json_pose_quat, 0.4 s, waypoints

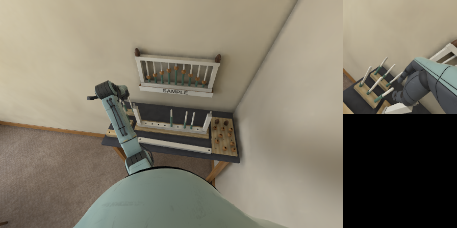R 724 193 1046, 5 -1 -100, 99 -12 5, 15, tips 20 32 149, 21 80 150, 8 52 89, -13 48 80. Base. Head -9 53. Camera 104 -11 1687, 60 -10 -79, -16 -99 0
{"arm": {"position": [0.724, 0.193, 1.046], "rotation": [0.022, 0.748, 0.663, 0.016], "gripper": 0.015, "thumb": [0.020, 0.032, 0.149], "index": [0.021, 0.080, 0.150], "middle": [0.008, 0.052, 0.089], "ring": [-0.013, 0.048, 0.080]}, "base": [0.000, 0.000, 0.000], "head": [-0.160, 0.918]}

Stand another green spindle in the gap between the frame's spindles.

{"arm": {"position": [0.727, 0.197, 1.036], "rotation": [0.022, 0.748, 0.663, 0.020], "middle": [0.008, 0.053, 0.089]}, "head": [-0.159, 0.918]}
